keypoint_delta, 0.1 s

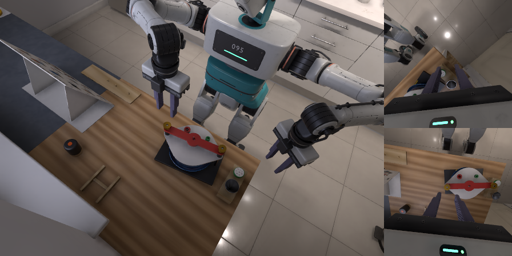R -35 566 431, 0 100 0, 83 0 -56, 44. L 332 648 289, 0 100 0, 36 0 -93, 44. Base. Camera 1647, 7 84 54, 100 -8 0

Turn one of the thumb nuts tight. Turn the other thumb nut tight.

R485526506493499488506499512 L478498507517501512484501492 B500500500
